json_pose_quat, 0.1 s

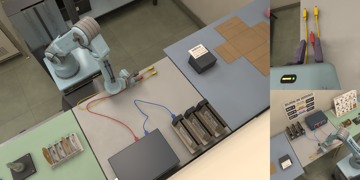R 414 321 903, -5 84 -53, 100 5 -1, 24. Base. Camera 944 3 1981, -40 22 -89, 54 84 -3
{"arm": {"position": [0.414, 0.321, 0.903], "rotation": [0.353, -0.604, -0.634, -0.330], "gripper": 0.024}, "base": [0.000, 0.000, 0.000]}

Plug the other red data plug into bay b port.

{"arm": {"position": [0.412, 0.333, 0.889], "rotation": [0.351, -0.610, -0.629, -0.331]}}
